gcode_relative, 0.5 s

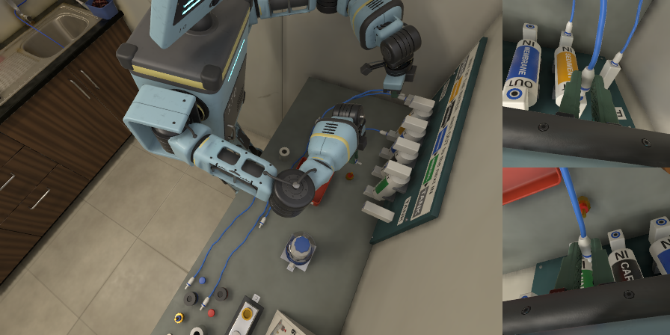R 518 -79 154, 32 -11 -94, 35 94 1, 13. L 603 122 283, 32 18 -93, 18 95 24, 14. Base. Camera 355 -533 935, -21 40 -89, 96 25 -12

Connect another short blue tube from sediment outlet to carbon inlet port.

T1 G91 G1 X7.0 Y8.9 Z-24.7 A-0.6 B0.1 C3.1 S0.1
T2 G91 G1 X9.1 Y0.3 Z-18.6 A1.1 B0.7 C-3.8 S0.0
